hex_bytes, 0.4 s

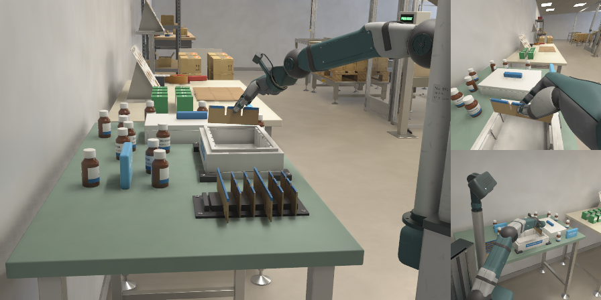R 36 258 1437, -69 73 2, 2 -2 100, 0, tips 15 40 125, 16 53 126, 6 45 64. Base. Camera 393, 0 26 97, 100 -2 0

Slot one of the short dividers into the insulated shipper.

77684A8757E581D808FFF81C80980A800800800800800800800800800
